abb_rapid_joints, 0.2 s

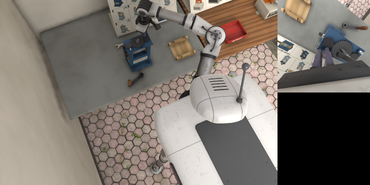R joints 49 110 -88 95 -69 91 3, 755 4 226, -1 0 -100, -68 73 0, 12. Torso joints 649. Base. Camera -6 351 1587, 31 -12 -94, -39 -92 -1
MoveAbsJ [49.4,110.2,-87.6,95.5,-69.4,91.0,3.4], vmax, fine, tool0;
g_MoveTo 11.8;
Set_torso [648.8];
Set_base [0.0,0.0,0.0];

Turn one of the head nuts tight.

MoveAbsJ [49.5,110.8,-88.1,95.9,-69.1,90.0,31.9], vmax, fine, tool0;
g_MoveTo 0.0;
Set_torso [649.7];
